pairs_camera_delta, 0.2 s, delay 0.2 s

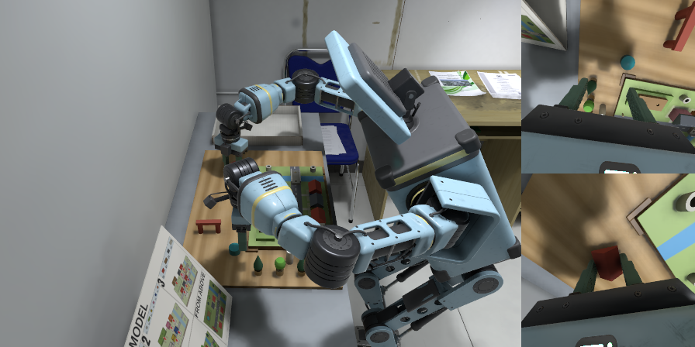R -101 -24 1549, 1 80 60, 87 29 -40, 41. L -44 169 1161, 0 80 60, 6 -60 80, 71. Base. Camera 952, -1 -80 -60

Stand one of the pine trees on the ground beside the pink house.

R: position x=+45 y=-17 z=-55 rotation rx=+0.2 ry=-6.8 rz=-5.2 grip=-5 | L: position x=+36 y=+25 z=-27 rotation rx=-0.5 ry=+6.0 rz=+4.8 grip=-31 | base forward=+0 left=+0 turn_left=+0.0
